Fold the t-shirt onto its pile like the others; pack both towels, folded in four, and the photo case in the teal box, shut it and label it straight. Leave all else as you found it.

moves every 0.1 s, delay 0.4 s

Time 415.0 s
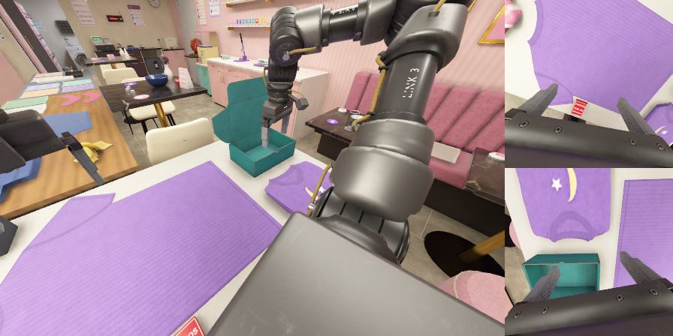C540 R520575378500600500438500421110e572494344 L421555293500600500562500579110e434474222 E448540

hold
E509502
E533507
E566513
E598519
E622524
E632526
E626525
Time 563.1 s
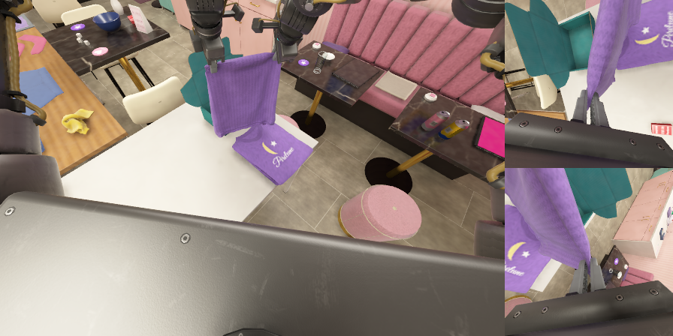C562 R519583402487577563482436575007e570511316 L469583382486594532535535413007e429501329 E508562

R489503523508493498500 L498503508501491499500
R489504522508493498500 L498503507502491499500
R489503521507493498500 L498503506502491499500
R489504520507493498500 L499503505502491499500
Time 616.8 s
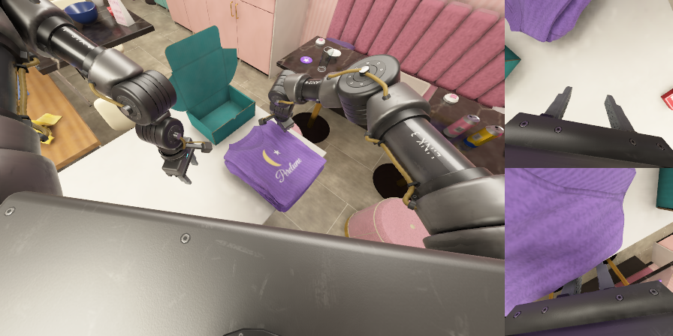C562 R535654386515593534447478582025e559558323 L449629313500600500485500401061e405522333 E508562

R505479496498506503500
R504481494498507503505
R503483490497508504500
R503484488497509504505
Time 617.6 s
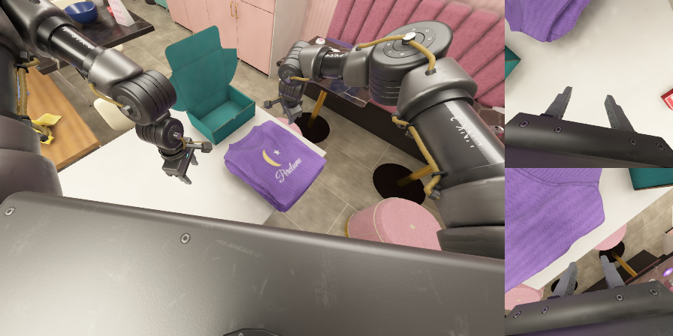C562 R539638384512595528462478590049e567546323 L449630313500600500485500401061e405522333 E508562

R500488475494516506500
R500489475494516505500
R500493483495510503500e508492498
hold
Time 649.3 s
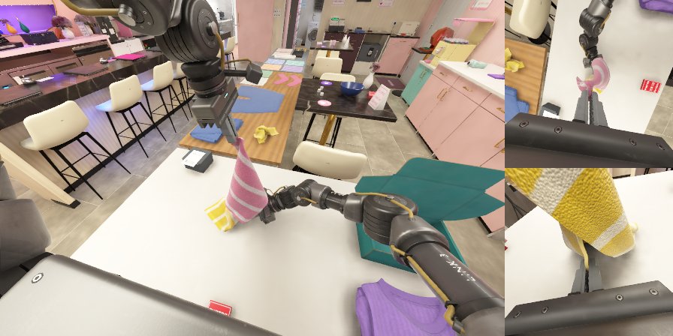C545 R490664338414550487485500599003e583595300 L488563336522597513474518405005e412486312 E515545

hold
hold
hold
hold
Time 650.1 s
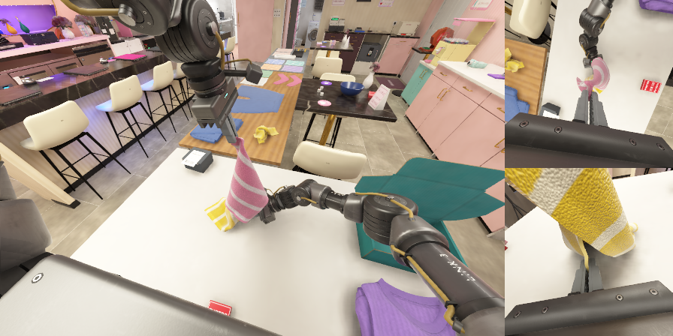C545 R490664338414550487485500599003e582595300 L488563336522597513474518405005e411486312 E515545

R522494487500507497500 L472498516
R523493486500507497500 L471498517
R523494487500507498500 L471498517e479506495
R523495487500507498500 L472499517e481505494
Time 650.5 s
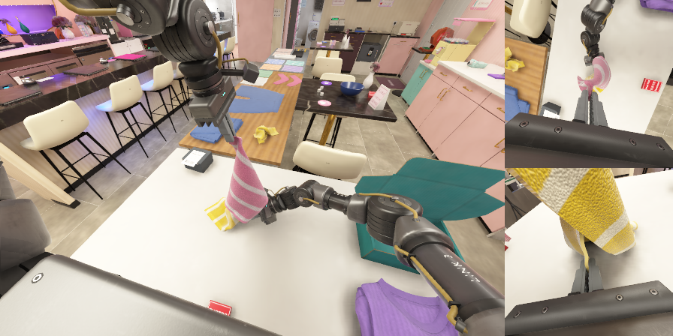C545 R492663337415551489487500599003e585595299 L486563338522597513474518405005e410487312 E515545

R523495487500507498500 L473499517500500500500e483506495
R523494486500507498500 L472499517
R523494486500507499500 L472499517e483513501
R523495487499507499500 L472499517e484514502
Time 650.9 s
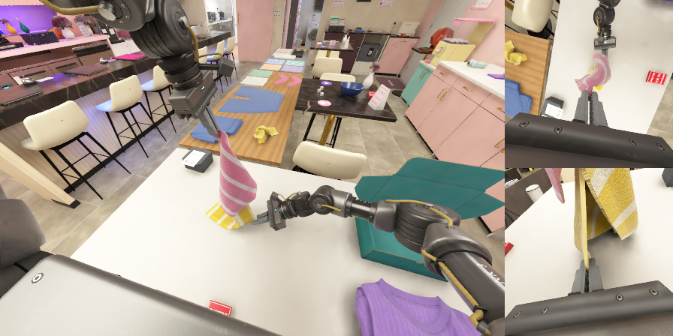C545 R501661331416554497497500600003e600595294 L474562345522597513474518405005e402490311 E515545

R522495487499507499500 L472499517e486511500
R523496487500507499500 L471498517e487506496
R524496486500507499500 L471496517
R523496487500507499500 L473497516500500500495
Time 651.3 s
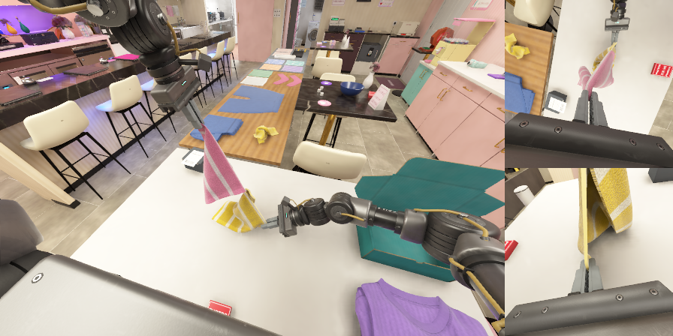C545 R510658326417556506507500600003e613594287 L463562352523597512474518405005e394494310 E515545

R514496492 L483499510
R505498497500502500500
hold
R500500500
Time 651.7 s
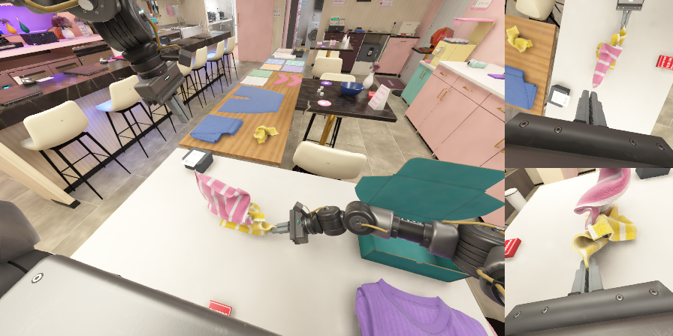C545 R520656321419557514517500599003e623593279 L452561359523597512474518405002e389497309 E515545

hold
hold
hold
hold
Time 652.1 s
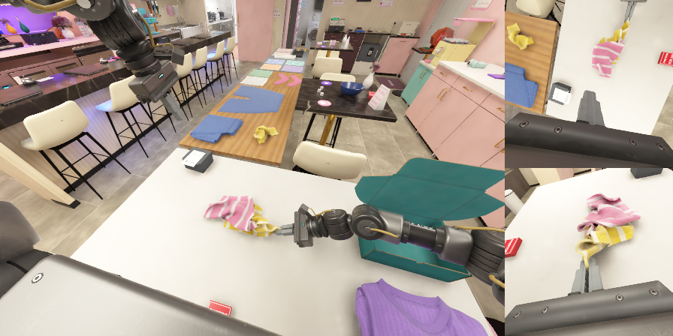C545 R522656319420558516519500598003e627593276 L449562361523597512474518405000e388498309 E515545

hold
hold
hold
hold
L500503500500500500510
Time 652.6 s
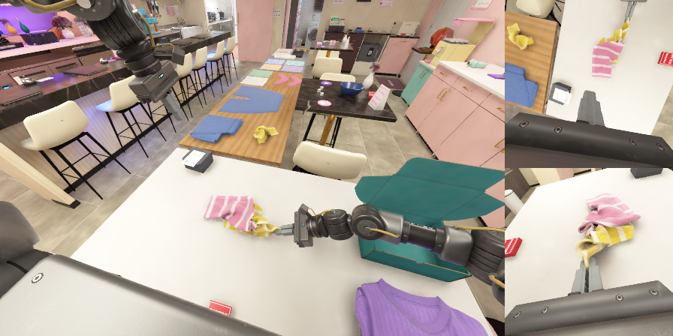C545 R522656319420557516519500598003e627593276 L449561361523597512474518405000e388498309 E515545

L500517498499499501500
L501534497498499503520
L501544496498499504500
L502545496498499503518
L502545495498499503500e502515514
L501544495498498503510e504518516
L501544495498498504500
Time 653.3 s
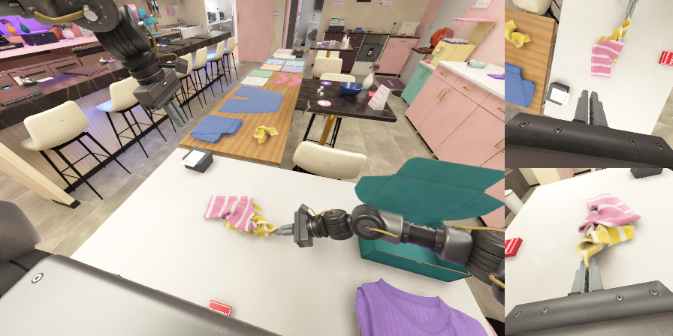C545 R522656319420557516519500598003e627593276 L449568360521597511474516405012e387501311 E515545

L502545496498499503510
L502544496498499503500e506526519
L501544496498498503510e506528519
L501544495498498504500
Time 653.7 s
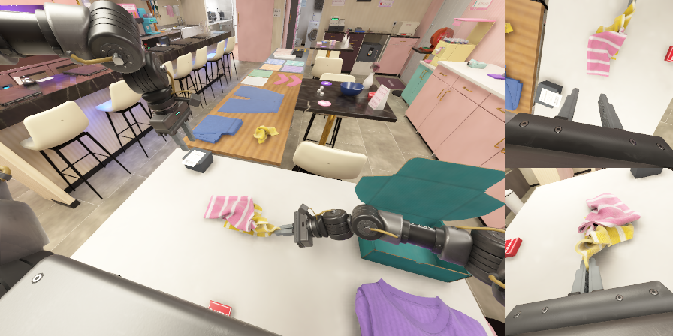C545 R522656319420557516519500598003e627593276 L450586358516598509475512404040e388508317 E515545

L502544495498499504510
L502545495498499504500
L502544496498499503510
L501544496498499503500
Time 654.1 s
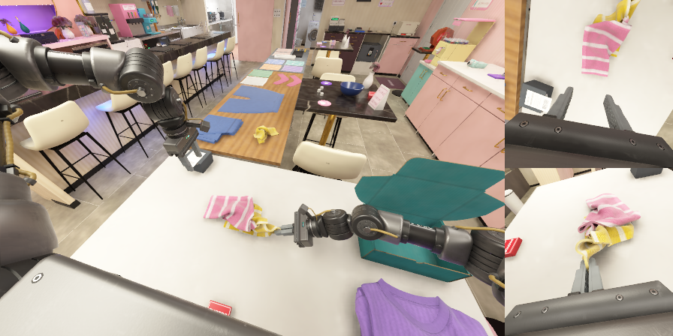C545 R522656319420558516519500598003e627593276 L450604357511599506477508403060e390518324 E515545

L501544496498499503510
L501544496498498504500
L501541496499498504500e512535512
L501527497e503526506
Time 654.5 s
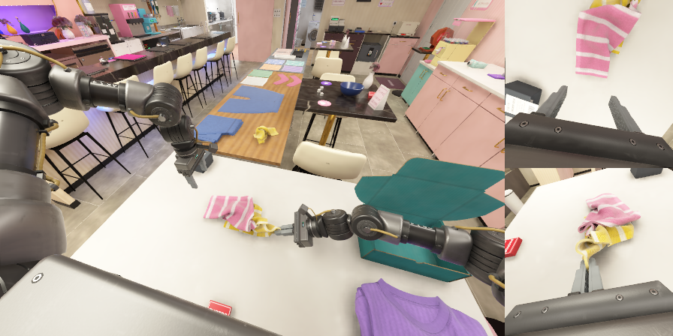C545 R522656319420557516519500598003e627593276 L451623355506600503478504402080e395528331 E515545

Le500513502
hold
hold
hold
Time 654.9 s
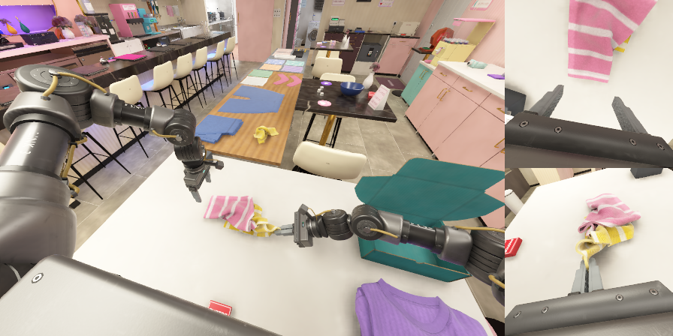C545 R522656319420557516519500598003e627593276 L451640354500600500480500402090e401539337 E515545

hold
L506521500500495500512
L511542499500491500518
L512549499499490500500
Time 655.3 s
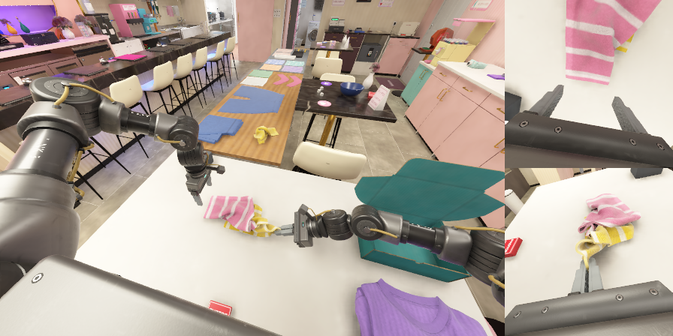C545 R522656319420558516519500598003e627593276 L451643353500600500480500402090e401543338 E515545

L510542500500492500500
L506532500
L502525499e507514502
L500518499
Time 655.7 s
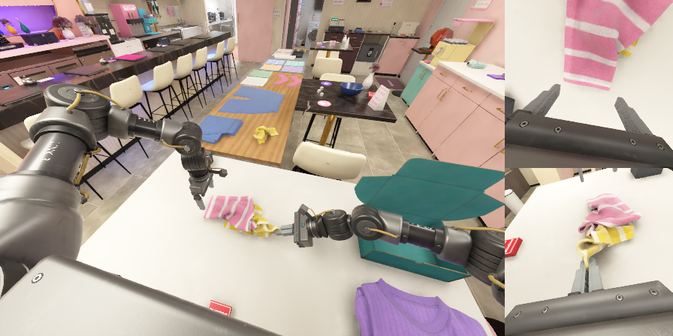C545 R522656319420558516519500598003e627593276 L454651353500600500487500401107e404549340 E515545

L500513500500499500500
L500507500
hold
L500502500500500499490
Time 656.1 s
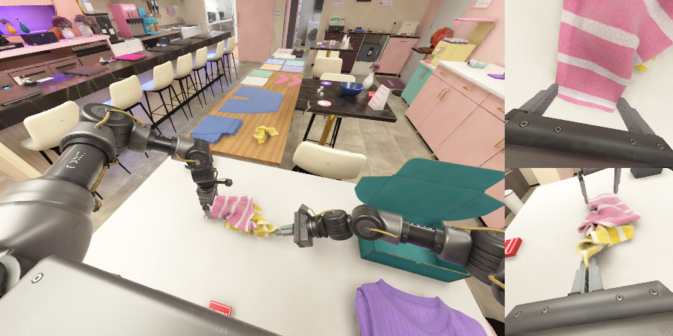C545 R522656319420557516519500598003e627593276 L456665353500600500494500400108e409558341 E515545

L500502500500500499490
L500502500500500500490
L500502500501500500490
L500502500501500500490
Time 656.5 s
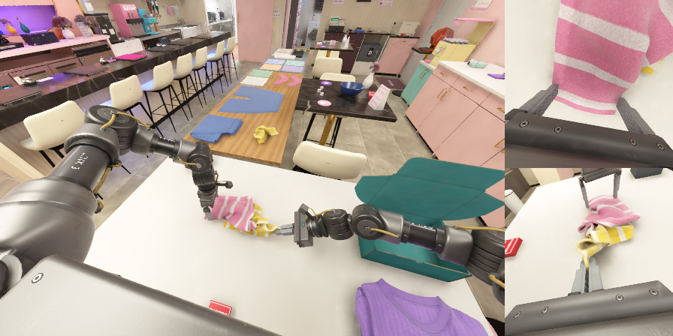C545 R522655319420557516519500598003e627593276 L456668353500600500494500400108e410560342 E515545

L500502500500500500490
hold
L499502500500500500504
hold
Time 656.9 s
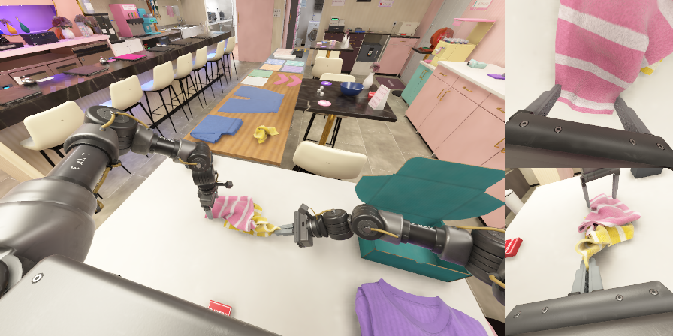C545 R522655319420557516519500598003e627593276 L456668353500600500494500400098e410560342 E515545

L499502500501500500490
L500502500500500500490
L500502500500500500490
L500502500500500500490
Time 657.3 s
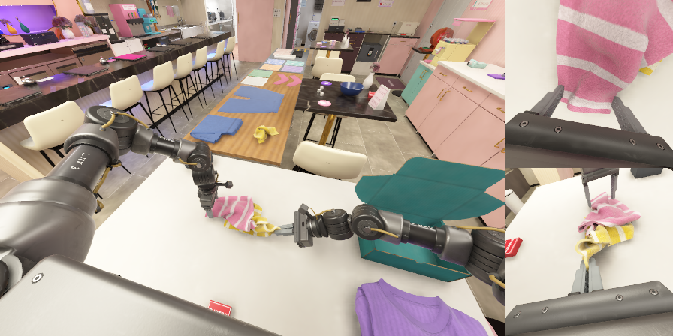C545 R522655319420557516519500598003e627593276 L456668353500600499494499400090e410560342 E515545

hold
L499502500
hold
hold
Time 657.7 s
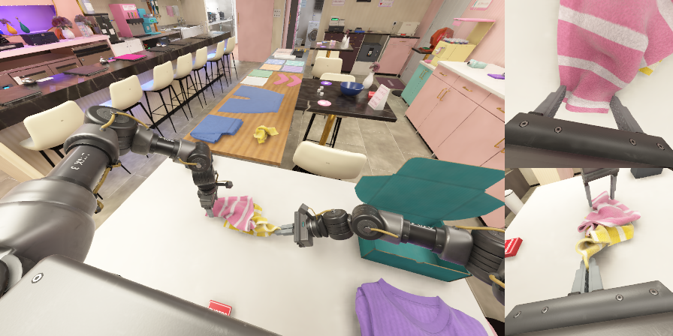C545 R522655319420557516519500598003e627593276 L456668353500600500495500400082e410560342 E515545

L499502500500500500490
L499502500501500500490
L499502500501500500490
L499502500500500500490
hold
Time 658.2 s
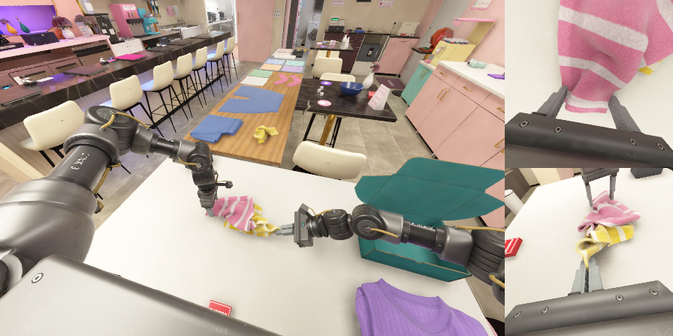C545 R522655319420557516519500598003e627593276 L456668353500600500495500400075e410560342 E515545

L500502500500501500504
hold
L499502500500500500490
L499502500500500500490
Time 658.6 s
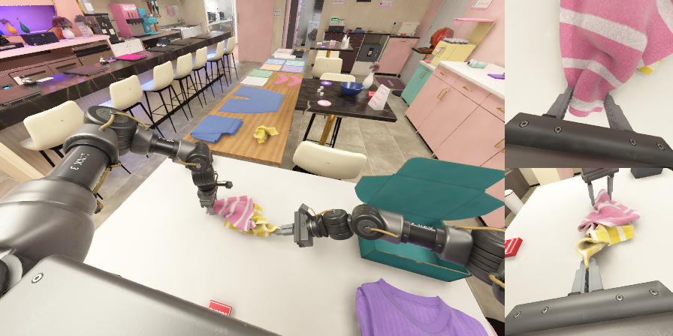C545 R522655319420557516519500598003e627593276 L456668353500600500495500400056e410560342 E515545

L499502500500500500490
L499502500500500500490
hold
hold
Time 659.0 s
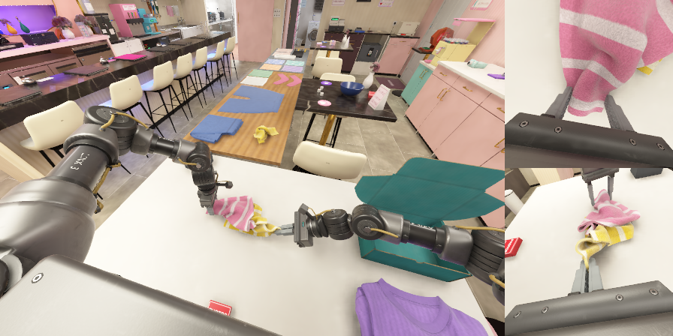C545 R522655319420557516519500598003e627593276 L456668353500600500494500400060e410560341 E515545

hold
L499502500500500500503
L499502500500500500490
L499502500500500501490
